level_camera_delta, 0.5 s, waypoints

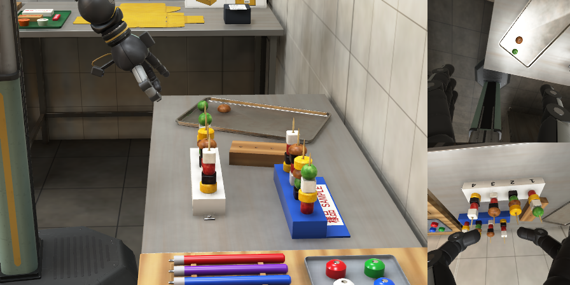R -118 483 1495, 54 84 2, -5 1 100, 51, tips 0 -35 131, 23 102 129, 0 34 133, -23 101 131. L -42 312 2143, 0 100 0, 19 0 -98, 126, tips 0 76 145, 23 -74 147, 0 -74 147, -23 -74 147. Base. Camera 717, 0 37 93, 100 0 0

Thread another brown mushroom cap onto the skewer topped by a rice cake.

R492492502500500500499t500499501i500500500m500500500r500502498 L501500500500500500500 B500499500
